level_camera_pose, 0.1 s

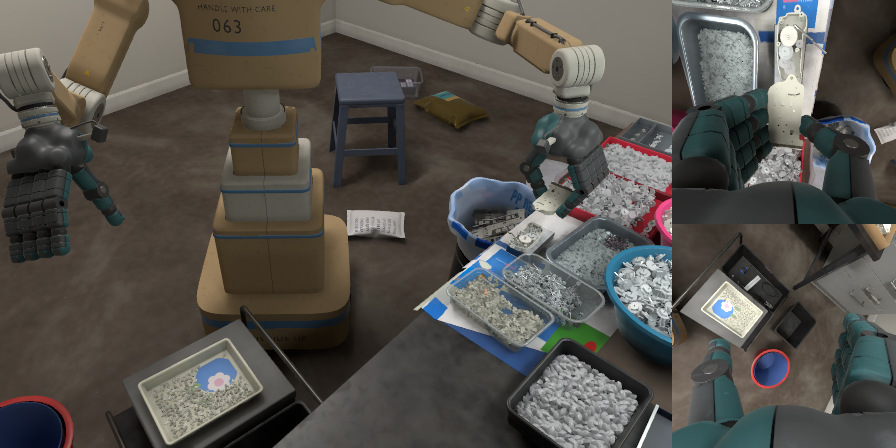R -448 584 707, 22 88 -43, -25 -37 -89, 156, tips 0 -96 181, 43 93 184, 14 93 184, -14 93 184, -43 93 184. L 463 649 896, 8 99 -14, -73 15 67, 37, tips 0 32 179, 43 -31 183, 14 -31 183, -14 -31 183, -43 -31 183. Camera 1457, 0 63 78, 100 0 0
R388646427522588457475463411156t500500500i500500500m500500500r500500500l500500500 L616662474508599486427515567037t500500500i500500500m500500500r500500500l500500500

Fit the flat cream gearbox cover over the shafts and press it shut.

L613663471507599487426514566022t500494498i500503499m500503499r500503499l500502500
